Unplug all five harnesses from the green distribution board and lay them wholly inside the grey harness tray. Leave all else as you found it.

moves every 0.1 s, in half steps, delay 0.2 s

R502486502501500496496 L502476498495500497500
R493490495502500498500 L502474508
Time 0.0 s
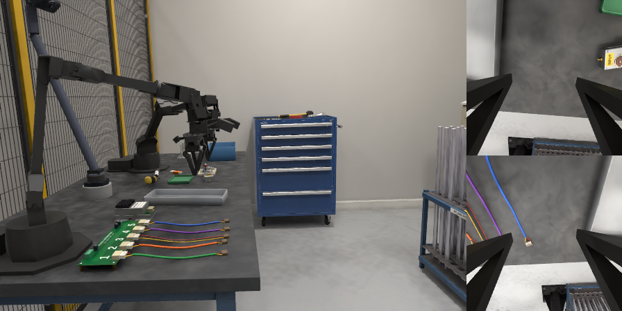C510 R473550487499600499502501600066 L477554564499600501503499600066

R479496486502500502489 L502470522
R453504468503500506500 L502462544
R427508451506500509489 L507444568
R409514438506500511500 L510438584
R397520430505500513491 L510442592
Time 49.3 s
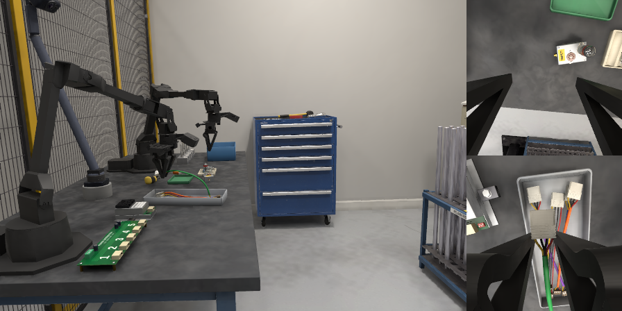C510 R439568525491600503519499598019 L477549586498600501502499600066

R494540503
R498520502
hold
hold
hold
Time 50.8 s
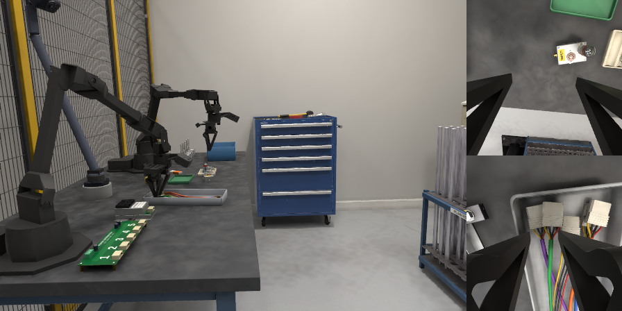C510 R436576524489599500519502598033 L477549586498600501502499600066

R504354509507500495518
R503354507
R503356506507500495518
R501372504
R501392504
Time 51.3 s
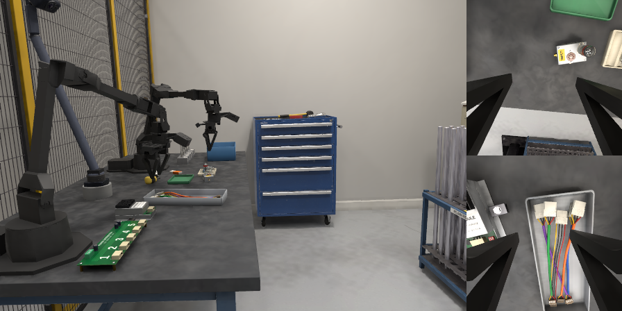C510 R436556524489599500519502598061 L477549586498600501502499600066

R501422504
hold
hold
hold
hold
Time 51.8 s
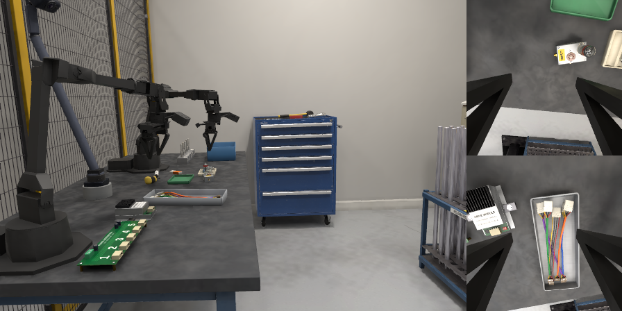C510 R436543524489599501519502598066 L477549586498600501502499600066

hold
hold
hold
hold
hold
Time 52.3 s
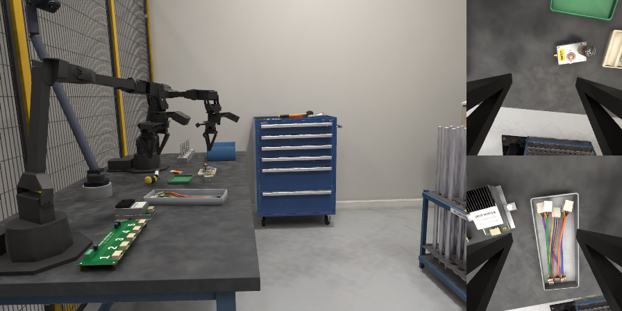C510 R436543524489599501519501598066 L477549586498600501502499600066

hold
hold
hold
hold
hold
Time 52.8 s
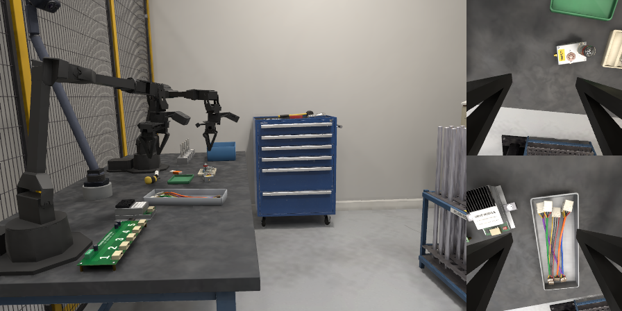C510 R436543524489599501519501598066 L477549586498600501502499600066

done
